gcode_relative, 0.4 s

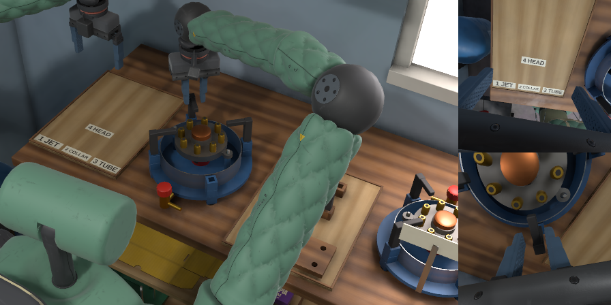R 659 98 154, 0 -1 -100, -67 74 0, 28. L 606 330 222, 0 0 -100, -5 -100 0, 110. Camera -453 -546 1188, 65 32 -69, 47 -88 4

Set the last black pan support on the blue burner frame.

T1 G91 G1 X-10.8 Y-69.5 Z16.4 A0.0 B-0.1 C8.2 S28.3
T2 G91 G1 X0.4 Y-0.5 Z-0.1
